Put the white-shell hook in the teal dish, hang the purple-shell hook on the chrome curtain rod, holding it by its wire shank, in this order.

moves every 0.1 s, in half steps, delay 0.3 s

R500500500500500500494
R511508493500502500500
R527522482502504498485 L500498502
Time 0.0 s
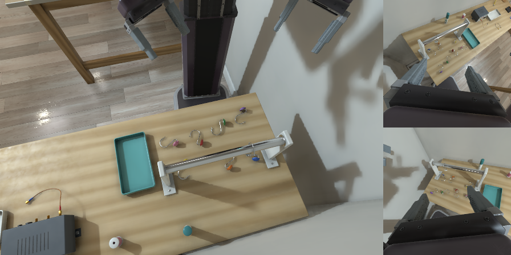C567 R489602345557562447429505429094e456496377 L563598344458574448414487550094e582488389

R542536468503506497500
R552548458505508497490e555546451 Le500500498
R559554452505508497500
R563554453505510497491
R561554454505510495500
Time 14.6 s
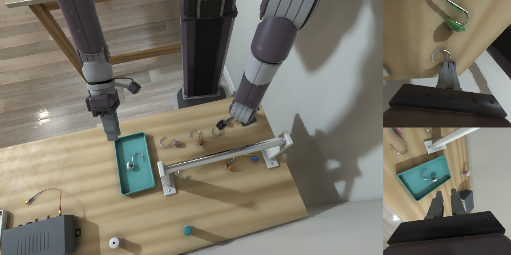C567 R446649304508574433509433427022e452540360 L554684342527587542463469588001e545567339

R534490513510532455500 L463440473497512521500
R534492513510534455500 L447462465493520541500
R534492513513532456500 L438472459488524548500
R534490513515532456500 L435476455484526549500
R534490513515532456500 L433476456482526549500
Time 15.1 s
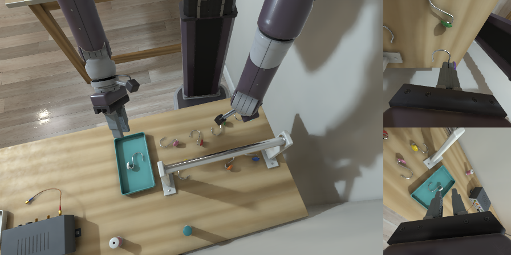C567 R453647306516575436470442425025e452536358 L549668338522590539469469590001e544550339

R534490513515534458503 L433474456480526548500
R534490513517534457500 L433474456475528546500
R534490513517532457500 L435474455473528545500
R534492515520532459500e491494477 L435472455471526543500
R534492515521532458500e495494479 L433472456468526542500e505498497
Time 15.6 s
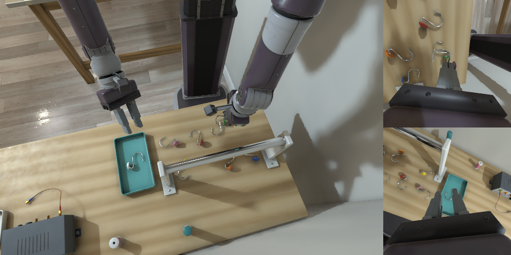C567 R462645309526575439429473436028e452533355 L531661326488597523503477597001e546541339

R534492513521532458500 L435472455464526541500
R534492513522532460500 L435470455464524539500
R532490513522532462500 L435470457461522537500
R530490514523528464500 L440472460463520535500
R525492511518522471500 L454476467469514527500
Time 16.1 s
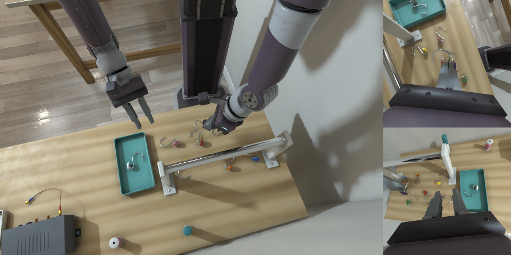C567 R470643312537574443409515461028e451531351 L512655313455589504531512594001e547539339

R518494506512516481500 L469482478476510520500
R509496504506508490500 L483490489
hold
hold
hold
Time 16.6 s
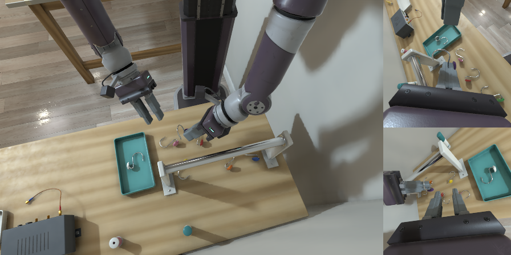C567 R477641315544572447412546488028e452530348 L499648303433574488537547580001e547542339

R523496501502502502497 L502498502498500500500
R545494500506504501491
R559490499507504503500
R561490499507504503496
R553492500507504503500
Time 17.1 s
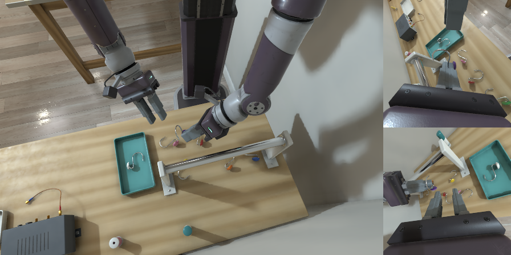C567 R480641315544573448412547491019e453530347 L498648302432572486537549579001e547543339

R539492500504504501500
R521494502
R507498503
R502498502500500500500
hold
